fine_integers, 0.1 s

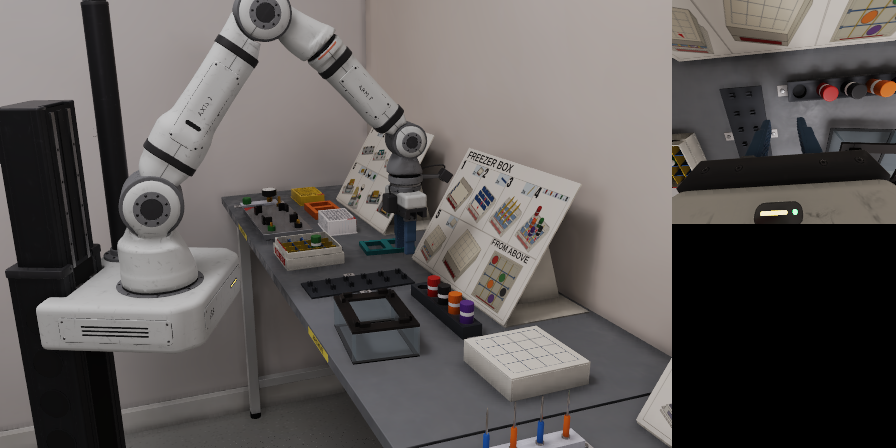R 528 180 961, -1 0 -100, 42 -91 0, 36. Base. Camera 554 -1178 1410, -12 95 -28, 99 12 -3
52802,17989,96070,-30646,-6795,101,3640,0,0,0

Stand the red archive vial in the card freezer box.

56617,14393,96345,-30673,-6655,92,3640,-1,1,0
